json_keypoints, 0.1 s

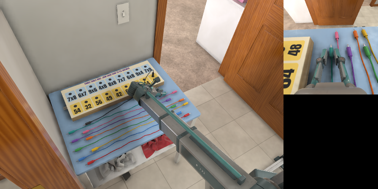R 405 -624 19, -63 -53 -57, -65 76 0, 22. Base. Camera 378 222 1030, 11 -62 -78, -98 -20 2
{"arm": {"points": [480.2, -560.6, 87.1, 418.4, -640.1, 18.6, 391.5, -608.4, 18.6]}, "base": [0.0, 0.0, 0.000]}

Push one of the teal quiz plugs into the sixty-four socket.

{"arm": {"points": [480.1, -560.7, 87.2, 411.4, -632.0, 18.6, 398.5, -616.7, 18.6]}}
